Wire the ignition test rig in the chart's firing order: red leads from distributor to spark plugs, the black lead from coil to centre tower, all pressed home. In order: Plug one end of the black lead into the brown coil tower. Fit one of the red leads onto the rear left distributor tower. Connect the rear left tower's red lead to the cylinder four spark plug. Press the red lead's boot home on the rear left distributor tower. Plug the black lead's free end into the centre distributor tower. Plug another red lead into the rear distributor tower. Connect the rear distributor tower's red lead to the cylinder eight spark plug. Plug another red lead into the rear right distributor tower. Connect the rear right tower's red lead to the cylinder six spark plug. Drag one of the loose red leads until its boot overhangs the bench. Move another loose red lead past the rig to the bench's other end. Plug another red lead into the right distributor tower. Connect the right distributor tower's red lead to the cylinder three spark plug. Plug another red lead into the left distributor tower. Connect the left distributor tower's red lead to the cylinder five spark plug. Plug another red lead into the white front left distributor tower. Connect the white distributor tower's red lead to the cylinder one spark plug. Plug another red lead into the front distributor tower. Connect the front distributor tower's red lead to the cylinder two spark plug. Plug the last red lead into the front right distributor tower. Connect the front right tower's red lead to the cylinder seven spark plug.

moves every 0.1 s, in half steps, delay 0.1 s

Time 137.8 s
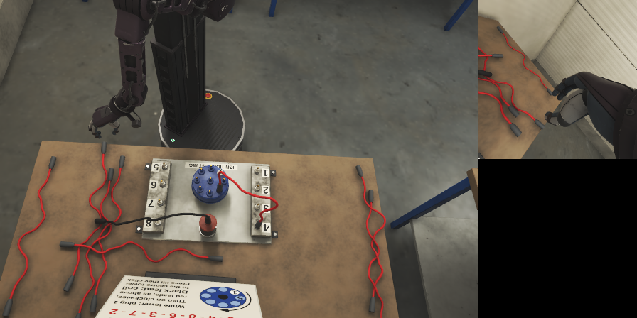C564 R413750390488599495404487474033t513516604i520562605m506562605r492533556l482533550e449649426

R567512462506474487500
R582514454506466483500
R577514456506464483500
R572512458504464482500
R568512461503464484500e502512490
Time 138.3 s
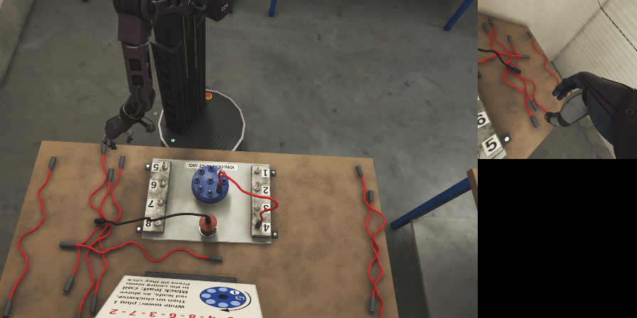C564 R426753382499600498411498455033t513516604i520562605m506562605r492533556l482533550e449650426

R565512463500464485500
R564512465500464485500
R562512464500464485500
R562510464499464487500
R561510466497464488500
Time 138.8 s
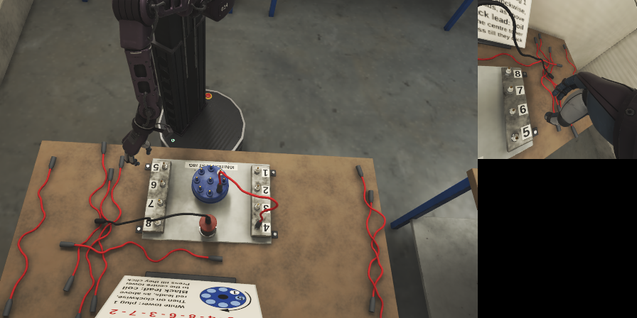C564 R443757372512599502430510430033t513516604i520562605m506562605r492533556l482533550e448654424

R561510466495462487500
R560512465494462489500
R562512464494462489500
R564512465492464488500
R565510468492464490500
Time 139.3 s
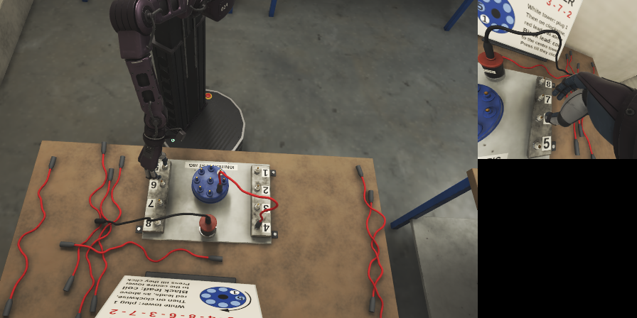C564 R460760362522597505460514409033t513516604i520562605m506562605r492533556l482533550e446661420

R569510474490464489500
R573512478487464490500
R581512486487464490500
R584510494487466490500
R584508503486468492500
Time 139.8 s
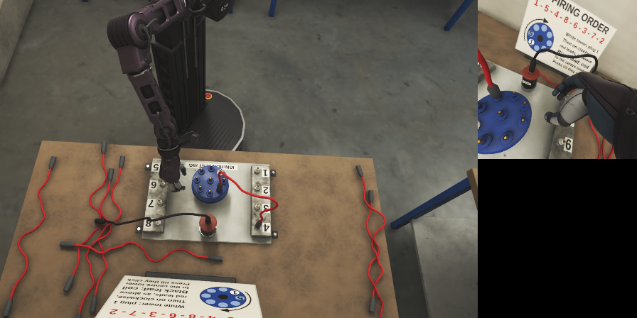C564 R476763357528596504488508401033t513516604i520562605m506562605r492533556l482533550e443670418

R575506508488474492500
R551504508492484494500
R526502505495492496500
R510502502
R502502501
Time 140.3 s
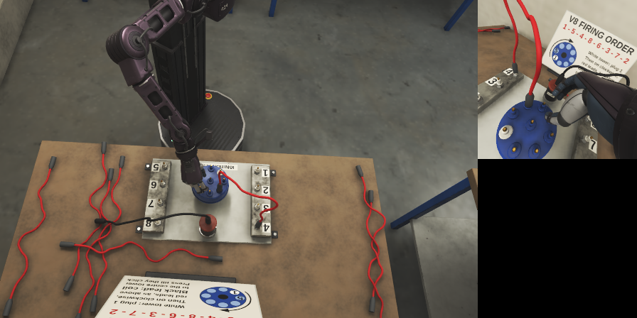C564 R492764357533594502507500400033t513516604i520562605m506562605r492533556l482533550e440679416

hold
hold
hold
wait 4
R524512500499500502500e511522490
R547526499e514548484
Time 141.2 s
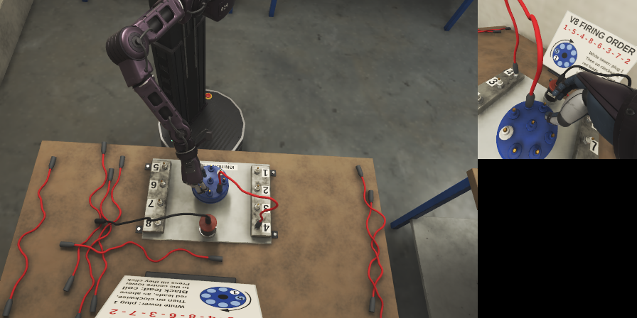C564 R492765357533594502507500400033t513516604i520562605m506562605r492533556l482533550e440680416

R553534500499500502500e508564486
R543528502
R531522503
R523516504
R514508504
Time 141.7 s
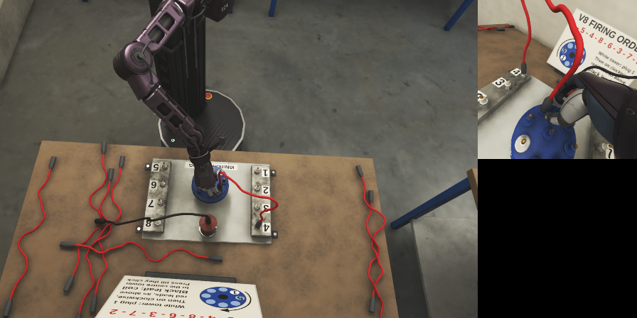C564 R502771357532595502507500400033t513516604i520562605m506562605r492533556l482533550e441693414

hold
hold
R501500503
hold
Rt501511500i498493501m498490500
Rt501516501m497492502
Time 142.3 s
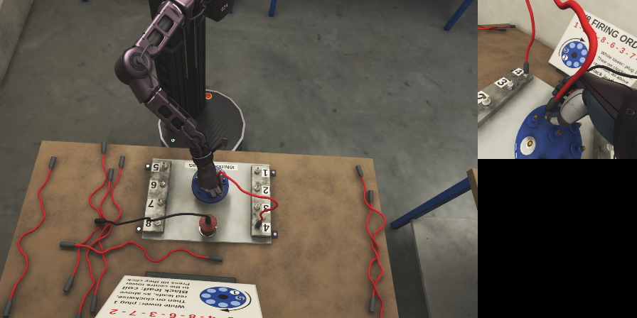C564 R503773357532595502507499400033t513517604i520562605m505562606r492533556l482533550e441696414

Ri499492500m498491501
Rt501509500i499492500m500490499
Rt501513497i499492499
Rt501517495i499492500
Rt501522492m500493497
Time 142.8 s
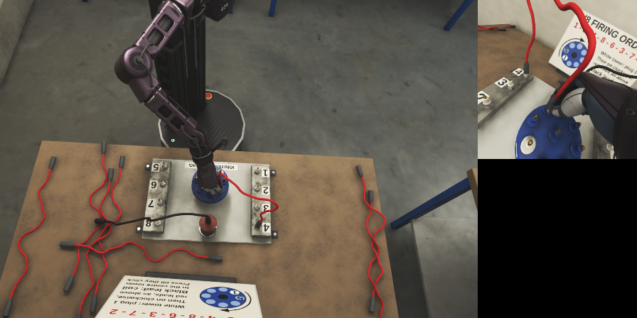C564 R503772357532595502507499400011t514528606i518553607m503549607r492533556l482533550e441696414

Rt501523491i499491499m500492497
Rt500523491i499487497
Rt499524490m501493497
hold
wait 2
R498502504492500494500
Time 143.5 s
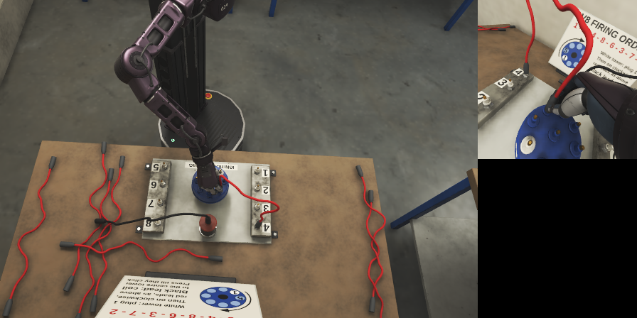C564 R503772357532595502507499400008t514531605i518554608m503549607r492533556l482533550e441696414

R495504506487500490500
R497510507490498493500
R500516504
R503522503
R505528504500500500500
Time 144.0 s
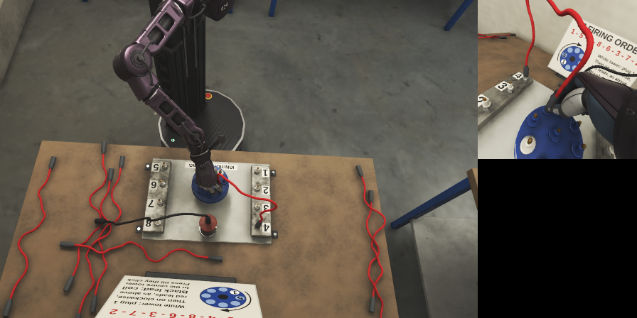C564 R503772358537593496508492401009t513531605i519555608m503550607r492533556l482533550e441694414

R505528504
Rt496504499
Rt496506498
Rt496508497
Rt498512495
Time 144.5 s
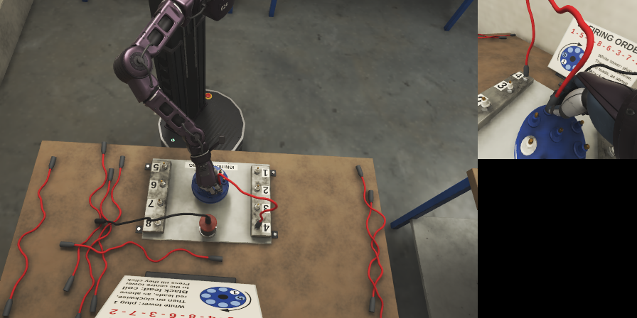C564 R503774357537593495508492401010t511529606i519553608m503549606r492533556l482533550e440697414

Rt501516493m501495498
Rt502519492i499490497
R502504505
R498498504
R498492504
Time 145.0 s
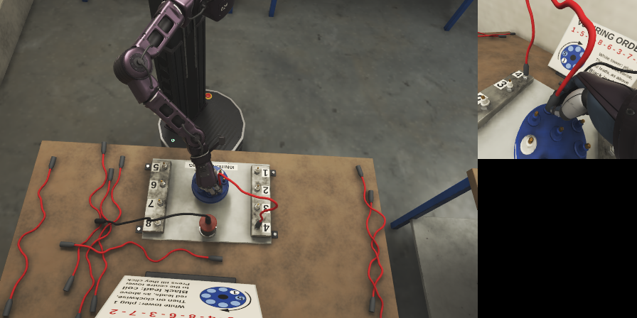C564 R503775358537593496508492401007t509531604i519553608m504549606r492533556l482533550e440696414

R499488502
R499488502
R500488504t502501501
Rt505498503m500497499
R502494505t507494505m500497499
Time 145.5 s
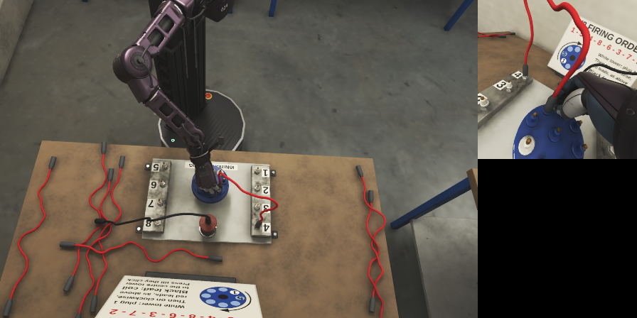C564 R503774357537593496508493401001t505535602i519552608m504546605r492533556l482533550e441694414

Rt509495503
Rt511495502
Rt508498501i499493498
R503500508t502500500i500497499
R498498505t497502499i500501500m500502500
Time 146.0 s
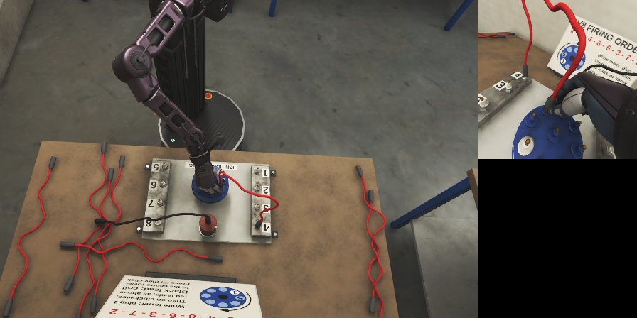C564 R502773357536593496508492401005t508530606i519552608m504544605r492533556l482533550e441694414

R471478507t498500499i499503499m500504500
R438454507t498496499i498504499m500506500
R413446513t502485500i499511498m500517501
R408452520t504485500i501510499
R418464522t505489500i502506499m501511501
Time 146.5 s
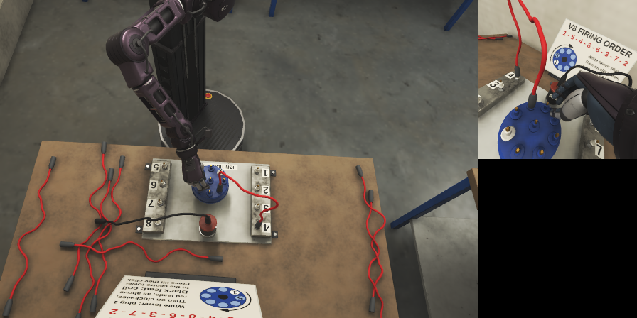C564 R488764359537593496508492401028t508520605i518562606m504559605r492533556l482533550e437678418

R434472520t504496500m501504500
R461484513i501499500
R484492506
R497500501
hold
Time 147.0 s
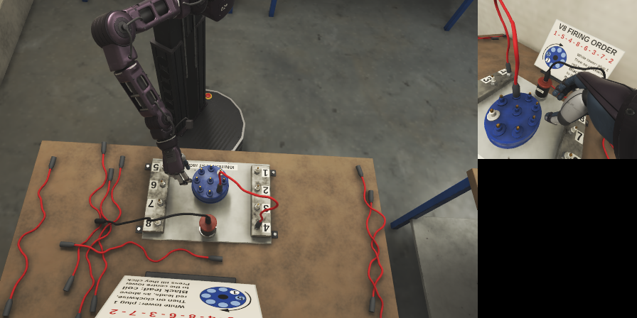C564 R478760362537593496508493401034t512516605i520563606m505562605r492533556l482533550e431673423

hold
R502500501
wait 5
R504498502
hold
hold
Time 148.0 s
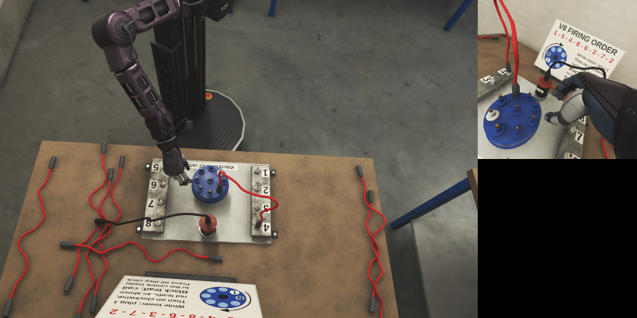C564 R478761362537593496508493401034t512516605i520563606m505562605r492533556l482533550e431674423

R502500501
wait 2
R503496523
R503494547
R504490570e470490528
R502490582
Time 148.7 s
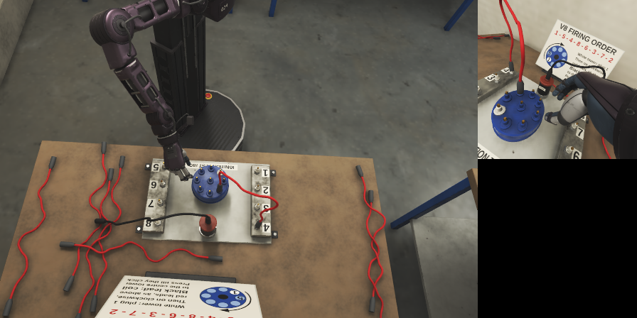C564 R478760367537593496508492401034t512516605i520563606m505562605r492533556l482533550e430672424

R503490591
R503490596
R506490599
R504490594
R503494561
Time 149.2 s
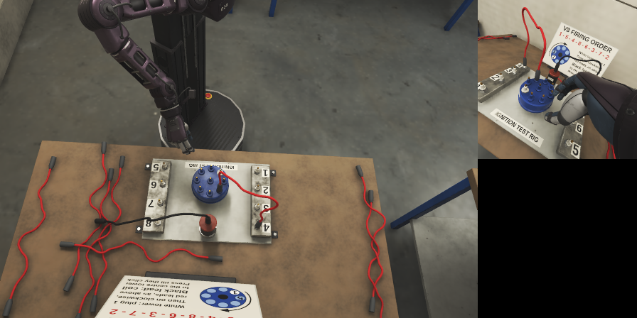C564 R479757390537593495507492401034t512516605i520563606m505562605r492533556l482533550e422668433

R502498525
hold
hold
hold
B502496500
